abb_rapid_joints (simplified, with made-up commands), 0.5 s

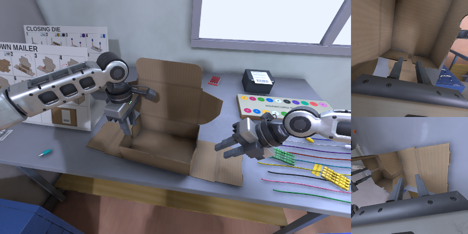R joints 89 59 -113 114 104 -33 54, 412 -128 63, 15 63 -77, -18 -75 -64, 30. L joints 72 37 -74 91 75 -94 -51, 482 170 80, 1 0 -100, -97 23 -1, 34. Torso joints 348. Base. Head 2 43. Camera 121 3 467, 73 3 -68, 4 -100 0
T_ROB_R: MoveAbsJ [89.0,59.2,-112.9,113.5,103.9,-32.8,53.5], v10, fine, tool0;
T_ROB_R: g_MoveTo 30.1;
T_ROB_L: MoveAbsJ [71.6,36.8,-74.0,91.4,75.1,-94.3,-51.3], v10, fine, tool0;
T_ROB_L: g_MoveTo 34.0;
Set_torso [348.1];
Set_base [0.0,0.0,0.0];
Set_head [2.5,43.1];

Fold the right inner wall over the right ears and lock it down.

T_ROB_R: MoveAbsJ [101.6,50.6,-124.7,113.4,88.2,-59.4,74.4], v200, fine, tool0;
T_ROB_R: g_MoveTo 0.4;
T_ROB_L: MoveAbsJ [70.8,36.6,-74.6,90.5,74.9,-93.8,-51.7], v20, fine, tool0;
T_ROB_L: g_MoveTo 36.3;
Set_torso [346.9];
